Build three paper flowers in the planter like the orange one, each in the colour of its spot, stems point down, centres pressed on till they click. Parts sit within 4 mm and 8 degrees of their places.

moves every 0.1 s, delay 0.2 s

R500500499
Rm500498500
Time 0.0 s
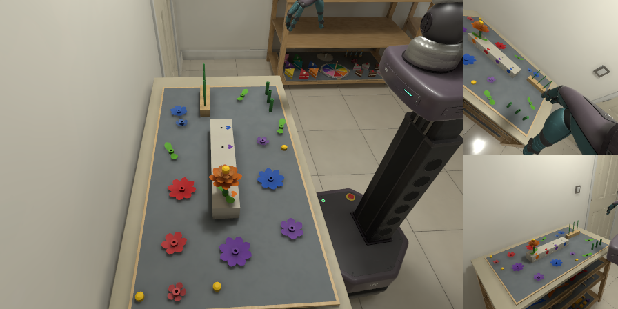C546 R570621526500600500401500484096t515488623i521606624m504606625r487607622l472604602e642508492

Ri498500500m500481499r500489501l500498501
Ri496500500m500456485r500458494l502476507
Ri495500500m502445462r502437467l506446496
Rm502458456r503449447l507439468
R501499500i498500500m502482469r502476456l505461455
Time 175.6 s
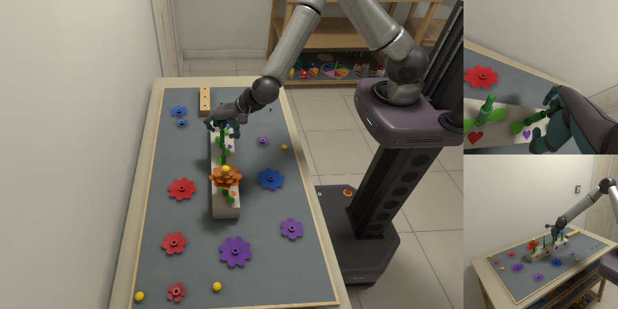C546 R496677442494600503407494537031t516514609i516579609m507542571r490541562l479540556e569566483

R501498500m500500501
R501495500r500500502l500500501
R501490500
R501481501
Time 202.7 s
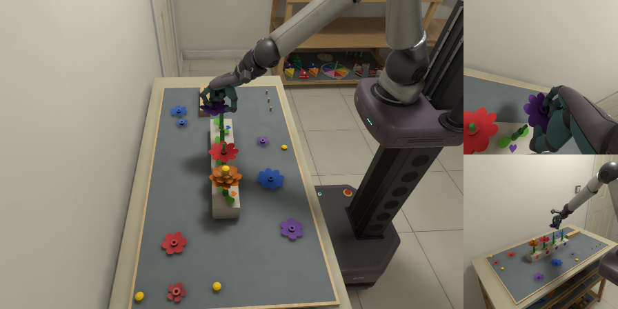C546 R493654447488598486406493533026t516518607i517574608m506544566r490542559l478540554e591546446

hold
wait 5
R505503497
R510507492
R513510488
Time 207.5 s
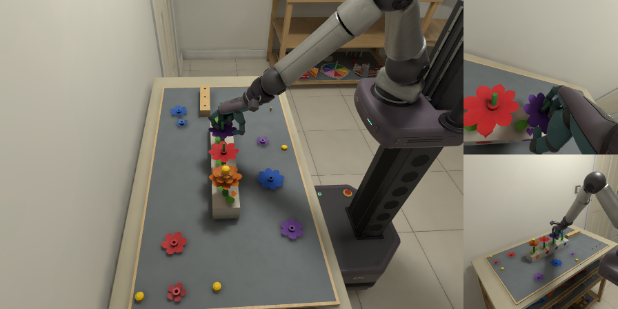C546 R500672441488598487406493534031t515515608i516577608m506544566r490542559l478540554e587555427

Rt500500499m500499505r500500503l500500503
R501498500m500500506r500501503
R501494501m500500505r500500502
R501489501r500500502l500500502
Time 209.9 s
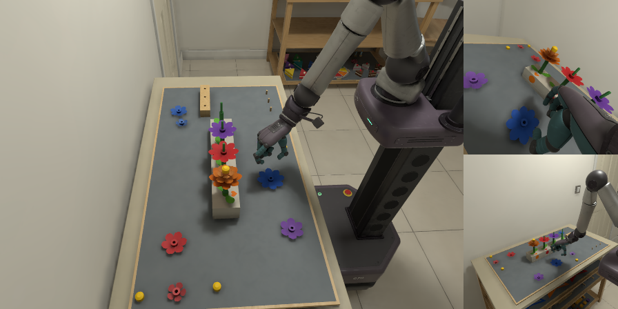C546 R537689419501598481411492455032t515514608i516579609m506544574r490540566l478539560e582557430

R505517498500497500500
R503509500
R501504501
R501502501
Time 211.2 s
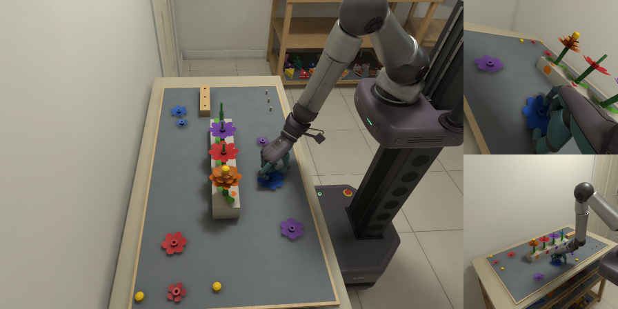C546 R540702418503598481414493450032t515514608i516579609m506544574r490540566l478539560e573569425

R501503501
hold
hold
Rt501506499i501495499
hold
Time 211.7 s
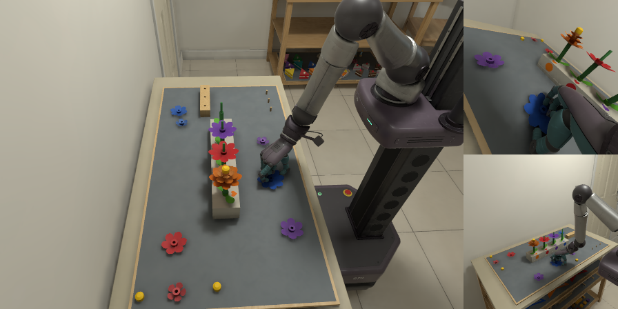C546 R540704418503598482414493450032t515514608i516579609m506544574r490540566l478539560e572571424

hold
Rt500499500
Rt500501500i500496498m500500498r500500498l501501498
Rm500500497r500500497
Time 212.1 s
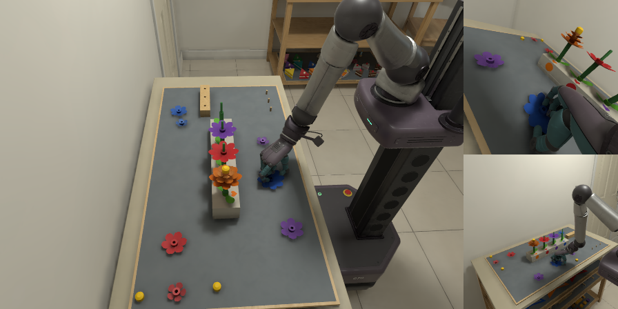C546 R540704418503598481414493450027t516518607i516576608m506544574r490540566l478539560e572571424

R501500501t500504499i500496499m500500497l501500497
Rm500500497r500500497l500500497
Rm500500497r500500497
Rm500500497l500501498
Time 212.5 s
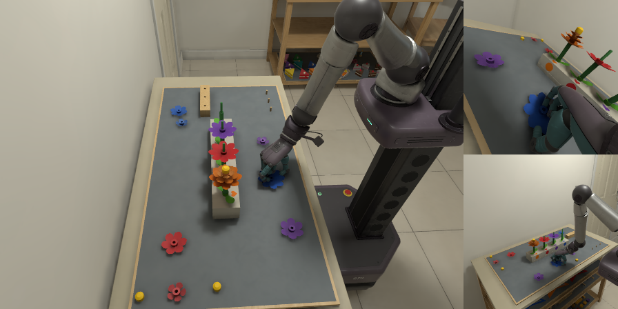C546 R540704418503598481414493450026t516518607i516574607m506544571r490540563l479539557e572571424

hold
R501497501m500500498r500501498l500501498
R501495501
R501493501
R500487501
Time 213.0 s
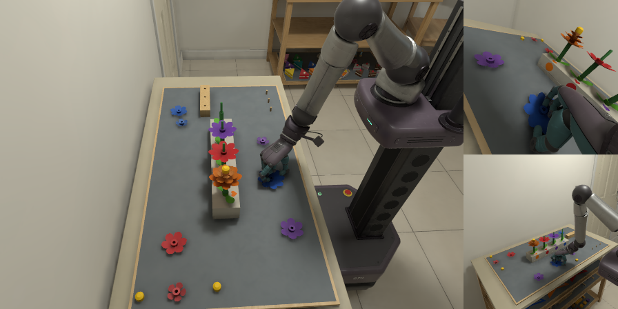C546 R540703418503598481414493450026t516518607i516575608m506544567r490541560l479540554e572571425

R500479501
R499467503
R497457505e529462518
R493449509500501500500
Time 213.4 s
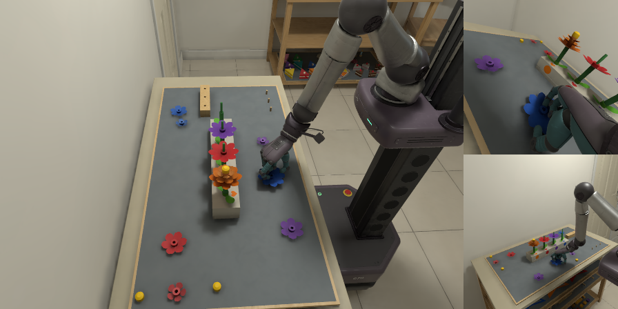C546 R540698418503598481414493450026t516518607i516575608m506544567r490541559l478541553e576564428

R489445513
R483445519
R477447524500501500500
R471453529
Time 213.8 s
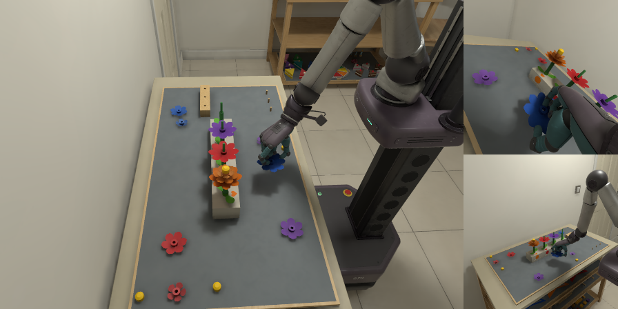C546 R537680421503598481413493451026t516518607i516575608m506544567r490541559l478541553e589548439

R467459533500501500500
R464465537500501500500e504495513
R462471540500502500500
R460477542
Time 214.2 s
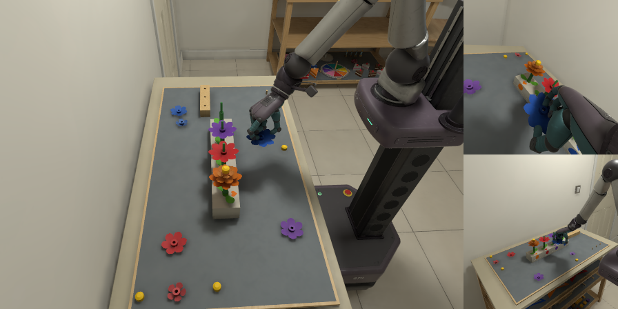C546 R528665430502598481413493452026t516518607i516575608m506544567r490541559l478541553e596543447

R459483543500502500500
R458488544
R457492544500502501500
R459495542500502501500
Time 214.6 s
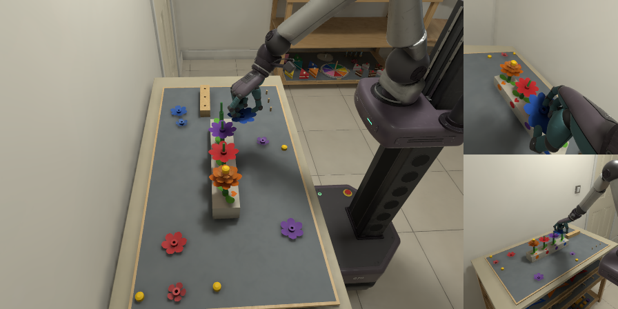C546 R511655447502598481411493454026t516518607i516575608m506544567r490541559l478541553e589546451

R462498538
R469499532500501500500
R477500525500501500500
R484501517
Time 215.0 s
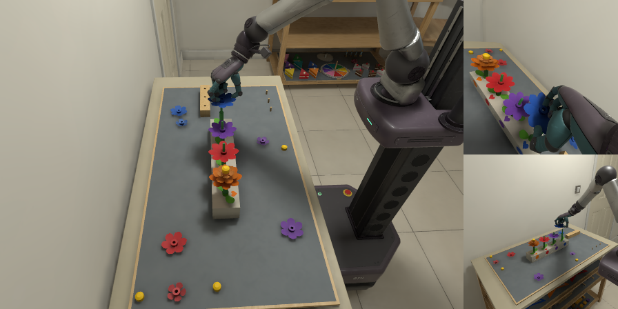C546 R496654461502598481411493456026t516518607i516575608m506544567r490541559l478541553e579553454

R490501511500501501500
R494501507
R496500505
hold
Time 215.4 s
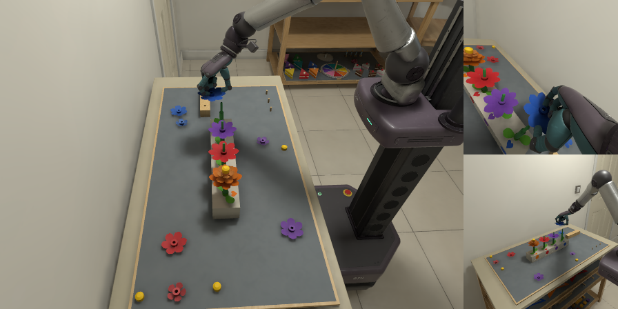C546 R490654467501598481410493456026t516518607i516575608m506544567r490541559l478541553e575556456

R499499502
hold
hold
hold
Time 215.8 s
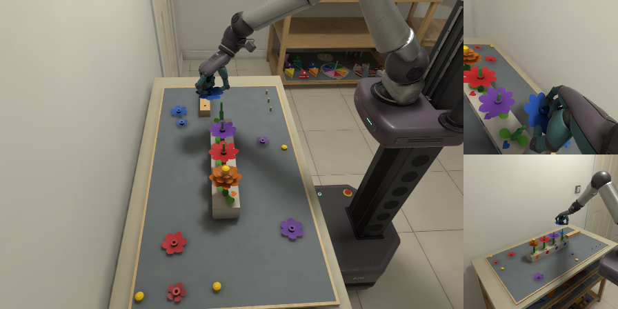C546 R489655468501598481410493457026t516518607i516575608m506544567r490541559l478541553e574557457

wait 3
R508503500
R515507499500500499500
R520509499
R520510499499500498500
R519510499
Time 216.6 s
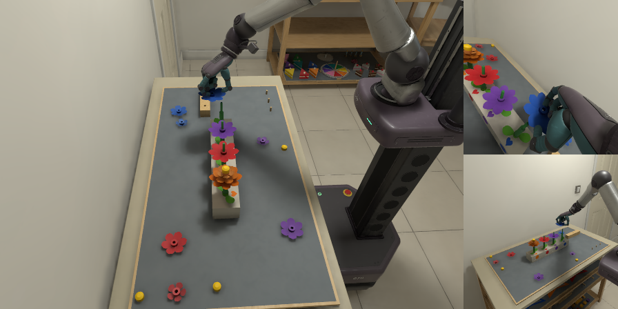C546 R493657468502598481410493457026t516518607i516575608m506544567r490541559l478541553e575555457

R517509500500500498500
R512506500
R506504500
hold
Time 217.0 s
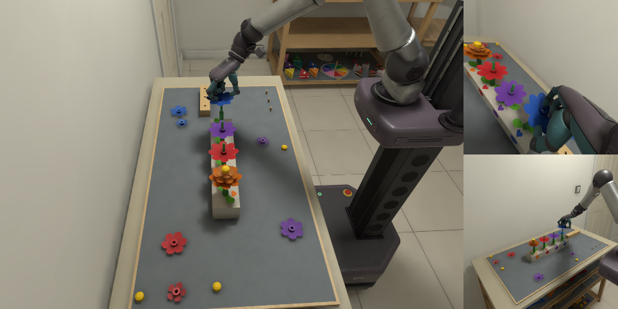C546 R498660468504598481410495457026t516518607i516575608m506544567r490541559l478541553e576554457

hold
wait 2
R501500501
R501501501
R501503501
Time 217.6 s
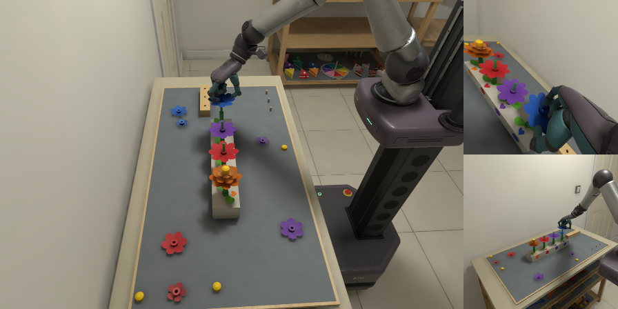C546 R499661468504598481410495457026t516518607i516575608m506544567r490541559l478541553e576555457

R501505501
R501506501
R501506501
R501506500
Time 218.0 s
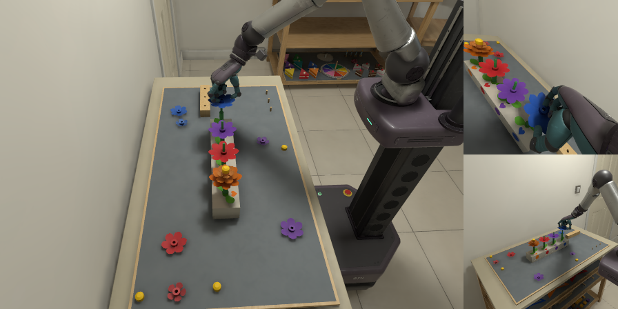C546 R499662468504598481410495457026t516518607i516575608m506544567r490541559l478541553e576555457

R502506500
R502506500
R501506500
R501507500
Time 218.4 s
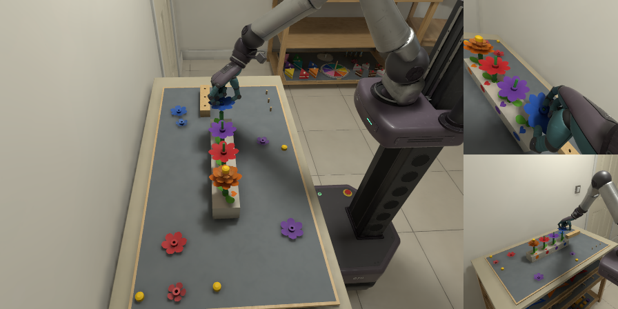C546 R499665468504598481410495457026t516518607i516575608m506544567r490541559l478541553e574556457

R501507500
R501507501
R501506500
R501506500
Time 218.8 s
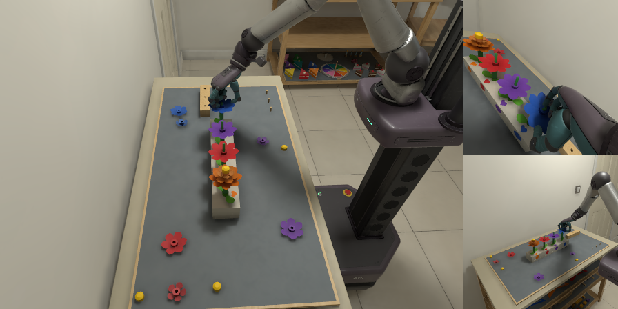C546 R499668468504598481410495457026t516518607i516575608m506544567r490541559l478541553e573558458

R501506500
R501506501
R501506501
R501506500
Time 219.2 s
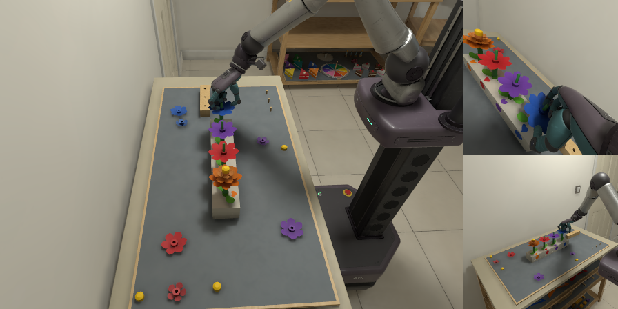C546 R499670468504598481410495457026t516518607i516575608m506544567r490541559l478541553e572559458

R501505500
R501503500
hold
hold
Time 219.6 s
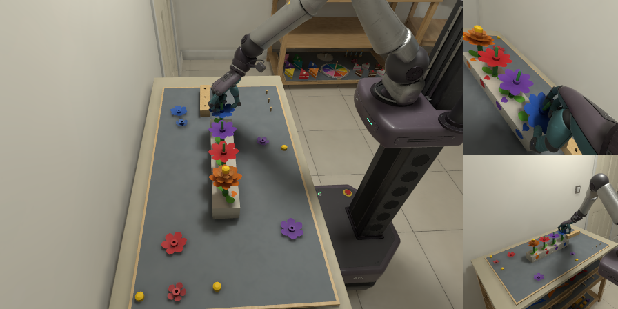C546 R499672468504598481410495457026t516518607i516575608m506544567r490541559l478541553e571560458

Ri500497500
Rt500501500i500498500
Rt500499500i500501500
Rt499498501i500502500
Rt499498500
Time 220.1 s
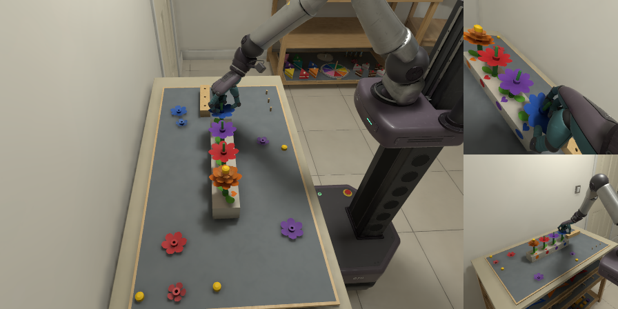C546 R499672468504598481410495457026t516518607i516575608m506544567r490541559l478541553e571560458

hold
hold
Rt501500500m500500501r500500501l500500501
R501498501m500500504r500500502l500499502
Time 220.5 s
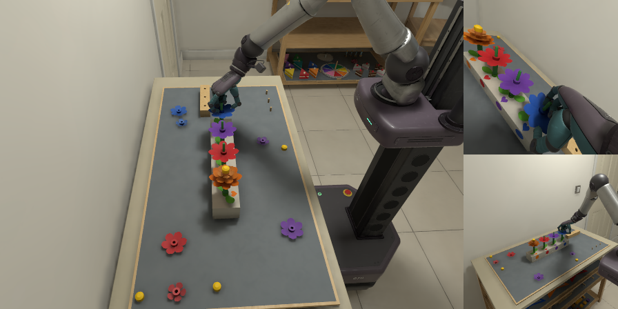C546 R499672468504598481410495457029t515516607i516577608m506544567r490541559l478541553e571560458

R501496501m500500506l500499504
R501492500m500500505r500500502l501499504
R501483500m500500503r500500502l501499504
R501474500m500500502l500500502
